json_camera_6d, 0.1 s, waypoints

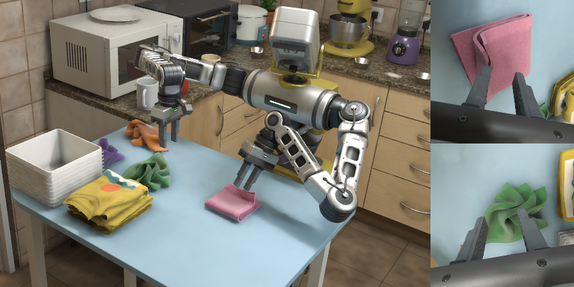R -139 -9 1650, -6 89 46, -59 34 -74, 42. L 81 119 1611, -48 87 14, -74 -31 -60, 31. Base. Camera 906, 6 -89 -46
{"right": {"position": [-0.139, -0.009, 1.650], "rotation": [0.809, 0.310, -0.500, -0.586, 0.342, -0.735], "gripper": 0.042}, "left": {"position": [0.081, 0.119, 1.611], "rotation": [0.475, 0.392, -0.788, -0.740, -0.307, -0.598], "gripper": 0.031}, "base": [0.000, 0.000, 0.000]}

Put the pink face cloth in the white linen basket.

{"right": {"position": [-0.139, -0.009, 1.650], "rotation": [0.809, 0.310, -0.500, -0.586, 0.342, -0.735], "gripper": 0.042}, "left": {"position": [0.087, 0.104, 1.597], "rotation": [0.301, 0.346, -0.889, -0.833, -0.358, -0.422], "gripper": 0.037}, "base": [0.000, 0.000, 0.000]}
